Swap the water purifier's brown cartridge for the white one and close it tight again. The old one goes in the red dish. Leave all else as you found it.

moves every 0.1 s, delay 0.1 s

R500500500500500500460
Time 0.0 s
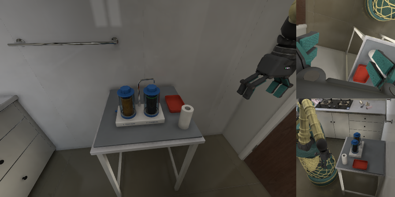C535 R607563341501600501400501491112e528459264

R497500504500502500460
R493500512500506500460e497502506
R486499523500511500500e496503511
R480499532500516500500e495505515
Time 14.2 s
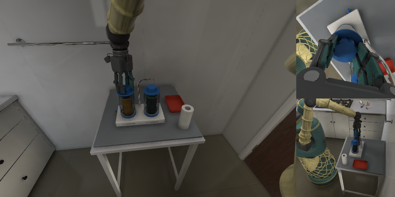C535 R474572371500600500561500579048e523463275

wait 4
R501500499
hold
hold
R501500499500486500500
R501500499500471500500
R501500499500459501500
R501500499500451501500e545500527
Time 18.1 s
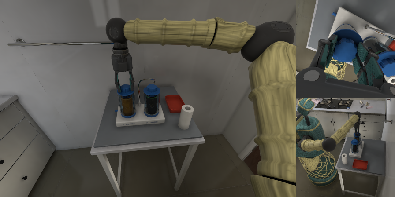C535 R474571371500600500589500545048e592524348

R502498500500457500500
R502498500499468500500
R501496500500483500500
R499496499
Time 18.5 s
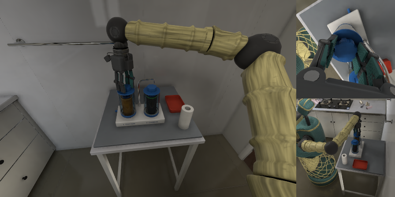C535 R474571371500600500551501586048e592529351

R499497499500499500500
hold
R500499500
hold
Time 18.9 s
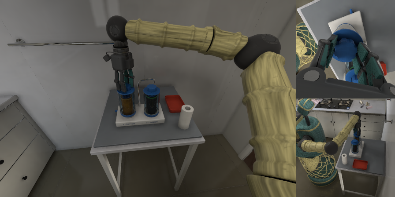C535 R474570371500600500549500587048e592529351

R500497499
R500491500e498498500
R500482500500501500500e497494498
R499469500500504500500e495486494
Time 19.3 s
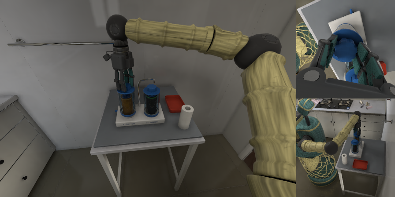C535 R474568371500600500549500587048e592528350

R499458499500508500500e494479491
R499451499500512500500e492475489
R500449500500515499500e491473487
R499452502501516499500e490473486
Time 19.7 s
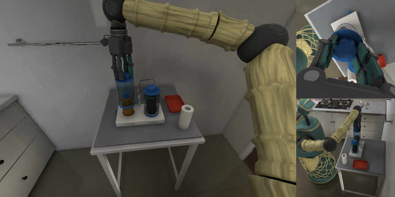C535 R474549371500600500561501579048e589517346

R499457504501516500500e490475487
R498468509500515500500
R496479517500513500500e488481490
R494491526500513500500e485481490
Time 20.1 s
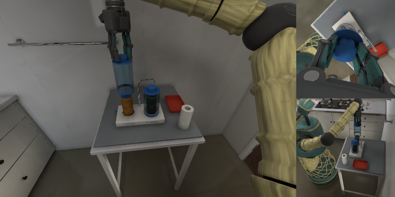C535 R473533374500600500578500563048e584508341

R493499532501515500500
R492507537501517500500
R492513539500517500500
R492520537500518500500
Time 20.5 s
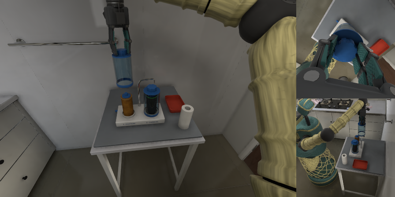C535 R470533388500600500590500543048e576506341

R493526533501518500500e486512511
R494534529501517500500e490515512
R495542526501517500500e494516512
R496547519500516500500e497516511
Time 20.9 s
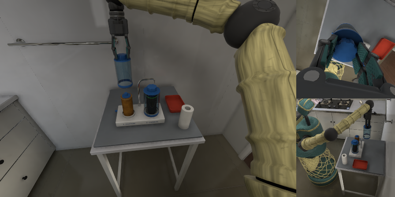C535 R467546402500600500598500518048e571511345

R497550512500513500500e501517511
R498552507500508500500e504518511
R499550504e506519510
R499544501e505517509
